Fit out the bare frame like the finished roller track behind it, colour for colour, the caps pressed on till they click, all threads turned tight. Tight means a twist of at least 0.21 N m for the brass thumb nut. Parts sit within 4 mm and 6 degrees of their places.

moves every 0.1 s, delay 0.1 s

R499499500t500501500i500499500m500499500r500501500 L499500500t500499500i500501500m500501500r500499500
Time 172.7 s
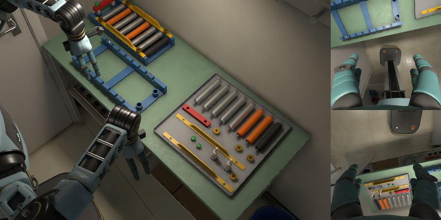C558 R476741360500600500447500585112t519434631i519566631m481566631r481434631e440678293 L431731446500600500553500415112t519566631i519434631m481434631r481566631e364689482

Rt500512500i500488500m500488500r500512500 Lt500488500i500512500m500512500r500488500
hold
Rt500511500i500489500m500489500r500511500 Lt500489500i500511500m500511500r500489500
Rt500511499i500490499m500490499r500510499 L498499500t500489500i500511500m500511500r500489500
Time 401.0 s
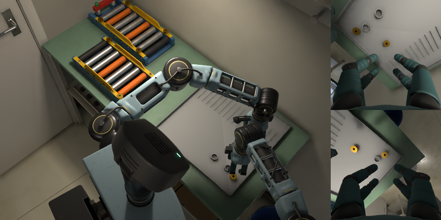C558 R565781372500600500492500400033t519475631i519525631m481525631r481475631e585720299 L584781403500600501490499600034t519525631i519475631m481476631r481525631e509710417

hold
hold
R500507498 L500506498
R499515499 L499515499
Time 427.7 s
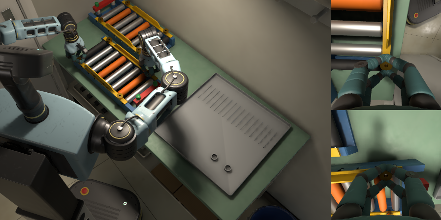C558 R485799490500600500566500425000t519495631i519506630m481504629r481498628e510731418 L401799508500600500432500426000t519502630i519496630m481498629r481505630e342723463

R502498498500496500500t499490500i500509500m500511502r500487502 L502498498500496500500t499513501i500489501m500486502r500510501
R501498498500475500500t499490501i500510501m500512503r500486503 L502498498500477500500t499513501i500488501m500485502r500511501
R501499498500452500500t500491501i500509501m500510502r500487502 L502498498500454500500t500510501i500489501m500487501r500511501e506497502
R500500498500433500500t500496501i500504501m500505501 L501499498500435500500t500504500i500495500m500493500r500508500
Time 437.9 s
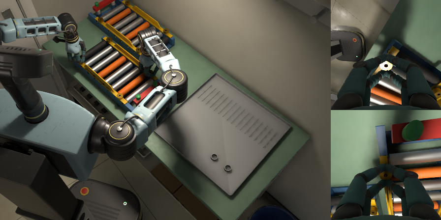C558 R484799490500600500417501445000t519494631i519505631m481504629r481497629e510730418 L401799508500600500531500595000t519506628i519496629m481497629r481503629e344720463

R502500497500582501500m500489494 L502498499500578500500i500513494r500488494
R502499497500581500500r500511494 L502498499501579500500t499496498
R502499497500581500500 L502498499501579500500m500513494
R502499497500581500500e498501502 L503498499501579499500r500488494
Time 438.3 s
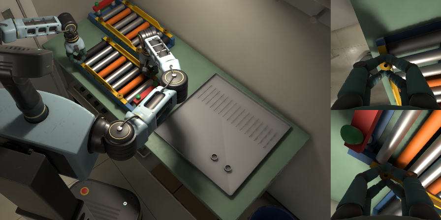C558 R485799490500600500404500529000t519497630i519503629m481504629r481497629e510730418 L401799508500600500592501539000t519505628i519496629m481496629r481503629e344720463

R501499497500582501500i500487493 L503498499500578500500
R501499497500582501500 L503498499500578500500m500514493
R501499497500582501500e499500501 L503498499500578500500r500488494e504501501
R501499497500581500500 L503498499500578499500
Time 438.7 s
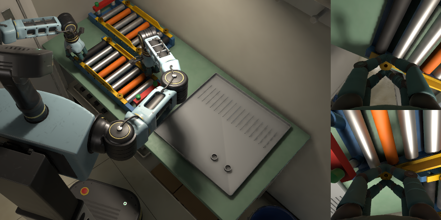C558 R485799490500600500462500592000t519497630i519503630m481504629r481498629e510730418 L401799508499600500590500456000t519505628i519497629m481496630r481502629e343721463

R501499498500581500500 L503498499500578499500
R502499498500581500500e498500501 L503498499500578499500t500496498i500512494
R502499497500582500500 L503498499500579500500r500487493
R502499497500582500500 L503498499500579500500
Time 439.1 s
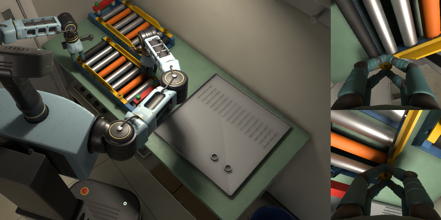C558 R485799490500600500547500588000t520497630i519503630m481504629r481498629e510730418 L401799508500600500527500404000t519505628i519497629m481497630r481503630e343722463

R502499497500581500500 L503498498500579500500
R502499497500581500500e499499500 L503498498500566499500
R501499497500581500500 L503498498500543499500
R501499497500581500500
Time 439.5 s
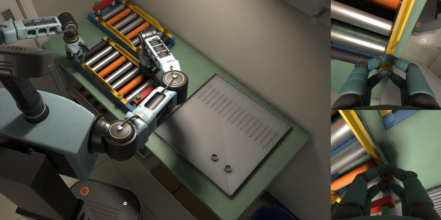C558 R485799490500600500598500520000t520496630i519503630m481504629r481498629e510731418 L401799508499600500446500416000t519505628i519498629m481498629r481504630e343723463

R501499497500581500500
R501499497500568500500
R501499498500545500500
R501499498500523500500
